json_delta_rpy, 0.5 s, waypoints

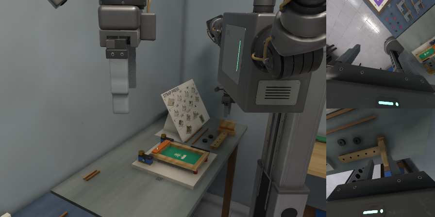R -37 -554 136, 0 0 -100, -54 -84 0, 40. L 427 477 587, 0 0 -100, 0 -100 0, 110. Base. Camera 381 856 703, -3 -93 -36, -100 2 2

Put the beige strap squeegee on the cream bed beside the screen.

{"right": {"position": {"x": -9.6, "y": -6.9, "z": 0.4}, "rotation": {"roll": 0.0, "pitch": -0.1, "yaw": 1.3}}, "left": {"position": {"x": 0.2, "y": 0.5, "z": -0.1}}, "base": {"forward": 0.1, "left": 0.0, "turn_left": 0.0}}
